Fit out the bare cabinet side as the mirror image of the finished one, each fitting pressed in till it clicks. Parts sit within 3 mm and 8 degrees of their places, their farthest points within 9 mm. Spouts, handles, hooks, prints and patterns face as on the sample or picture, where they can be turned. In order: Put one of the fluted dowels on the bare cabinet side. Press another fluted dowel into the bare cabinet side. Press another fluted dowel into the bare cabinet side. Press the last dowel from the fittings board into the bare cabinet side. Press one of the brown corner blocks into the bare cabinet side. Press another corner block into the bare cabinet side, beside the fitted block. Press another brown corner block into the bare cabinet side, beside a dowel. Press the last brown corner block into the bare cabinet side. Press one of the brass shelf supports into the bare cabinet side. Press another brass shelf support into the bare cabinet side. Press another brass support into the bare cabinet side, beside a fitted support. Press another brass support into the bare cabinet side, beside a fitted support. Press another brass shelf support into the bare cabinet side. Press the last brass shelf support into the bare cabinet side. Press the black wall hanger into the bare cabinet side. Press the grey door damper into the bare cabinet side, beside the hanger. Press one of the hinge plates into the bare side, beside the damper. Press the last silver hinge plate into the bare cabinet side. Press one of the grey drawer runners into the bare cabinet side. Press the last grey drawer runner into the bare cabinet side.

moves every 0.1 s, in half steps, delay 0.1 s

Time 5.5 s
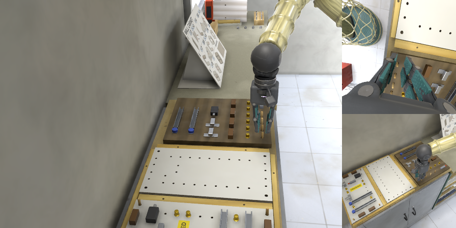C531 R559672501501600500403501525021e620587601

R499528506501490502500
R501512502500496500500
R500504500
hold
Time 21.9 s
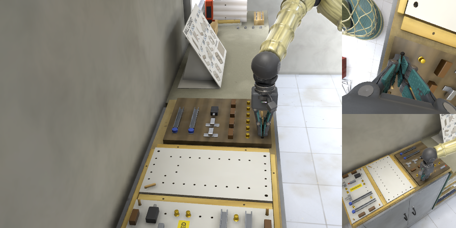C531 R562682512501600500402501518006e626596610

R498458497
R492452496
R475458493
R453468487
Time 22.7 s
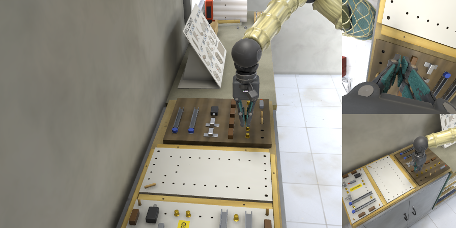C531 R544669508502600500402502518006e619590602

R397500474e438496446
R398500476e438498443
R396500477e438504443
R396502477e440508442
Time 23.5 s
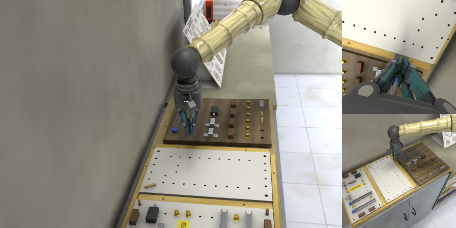C531 R499669498502600500402502518006e591592576

R402510478
R416516480
R434520484
R453526490
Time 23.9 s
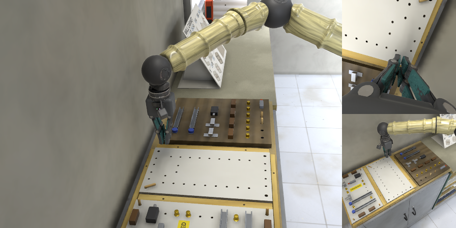C531 R478672494502600500402502518006e578597561

R471528494
R486526498e488522494
R494516499
R497508500
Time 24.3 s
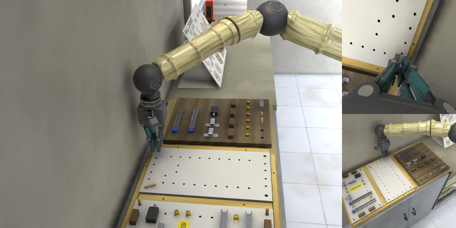C531 R473677493501600500402501518006e574602555

hold
hold
hold
R502502499
R502506499
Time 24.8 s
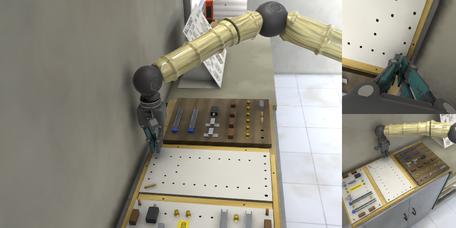C531 R472678493501600500402501518006e573602555

R500506500
R500506500
R500508500
R502510499
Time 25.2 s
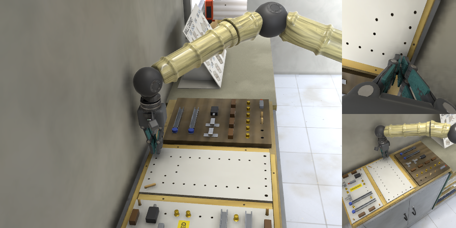C531 R472679493501600500402501518006e573603555

R502512499
R500514500
hold
hold
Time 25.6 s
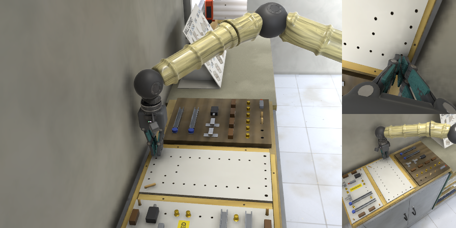C531 R473681493501600500402500518006e573603555

hold
R502508499499500498510
R502508499499500498509
hold
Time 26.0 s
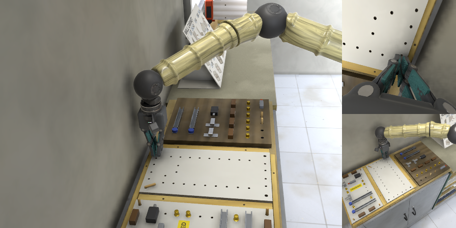C531 R473682493501600500402501518011e573604555

hold
R500488500
R500474500
R500468500
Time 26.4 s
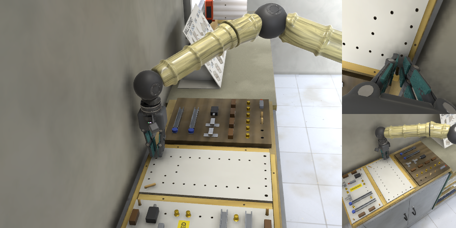C531 R473681493501600500402502518015e573604555

R502472499
R502482499
hold
R500498500
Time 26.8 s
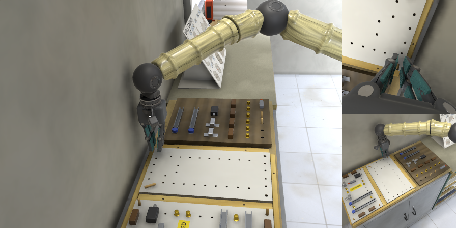C531 R473676493501600500402501518015e574601555

R500498500500500500485
hold
hold
hold
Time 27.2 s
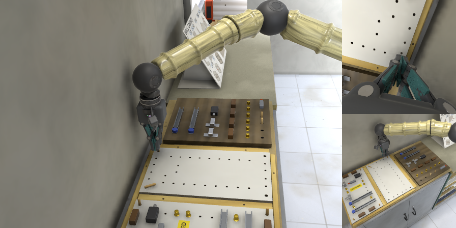C531 R473676493501600500402501518000e574601555

R500502500
R502508499
R500514497
R499520498e496516505
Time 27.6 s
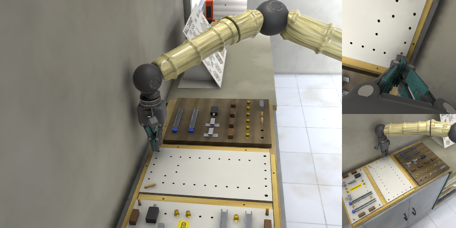C531 R473677493501600500402501518000e574601555

R500528500
R498538501
R498542501
R500540500
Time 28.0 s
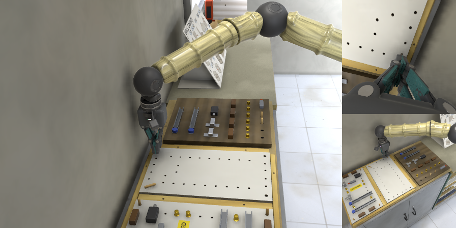C531 R473679493501600500402501518000e573603555

hold
R498522501
R498506501
R498502501
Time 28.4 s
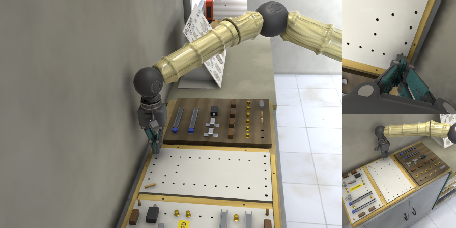C531 R473679492501600501402501518000e573602554

hold
hold
R500494500
R502484499
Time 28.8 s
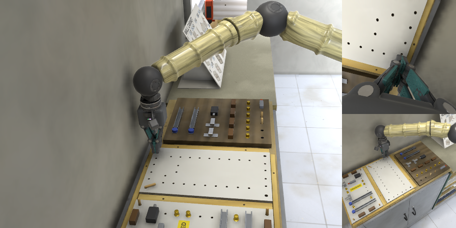C531 R473679493501600500402501518000e573602555

R506476501
R515472504500500500521e512490516
R537478513e524484537
R560486520e538478554
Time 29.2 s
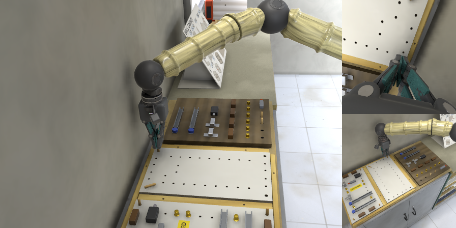C531 R475674493501600500402501518010e575600556

R583490528e549474570
R598494532e559476580
R605498534e565480581
R606500536e567486580
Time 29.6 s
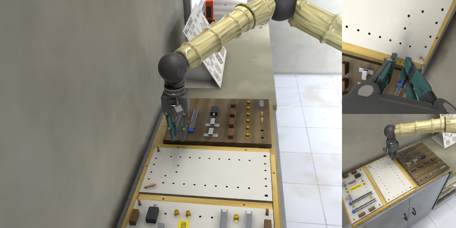C531 R494672500500600500402501518021e585595571

R606500536e569488576
R608500535e569490573
R608500535e569496571
R605500534e571500567
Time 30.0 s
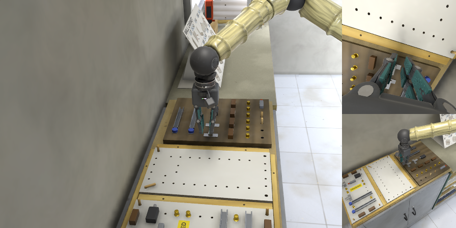C531 R517672507500600500402500518021e600592588

R605500534e573506565
R606500536e576510566
R606502536e576514563
R605504534e577520560
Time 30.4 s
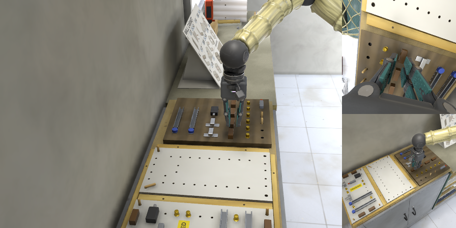C531 R541672515500600499402500518021e617593602

R594506530e569524553
R579508526e558528544
R557512520502500499500e544522532
R539514513
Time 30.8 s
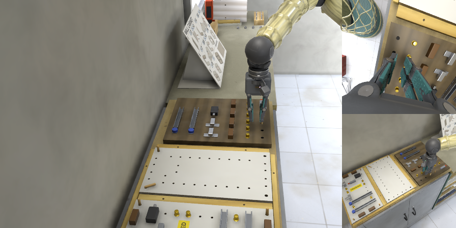C531 R560674521500600499402500518021e632598614

R522512506
R510510503
R503506500
hold
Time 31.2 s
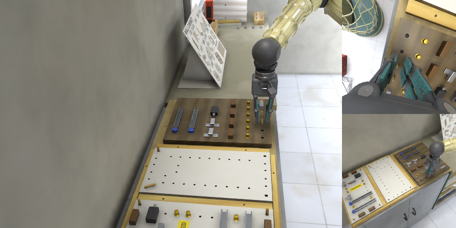C531 R564676523500600500402501518021e637601617

hold
R500510497
R499520498
R500522500
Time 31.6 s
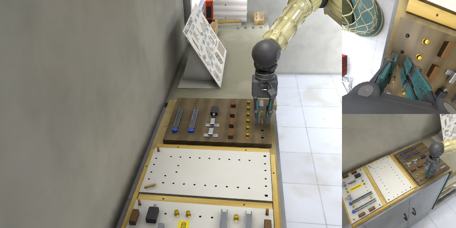C531 R564678523501600500402501518021e636601617

R500520500
R500514500
R499508498
R500504497
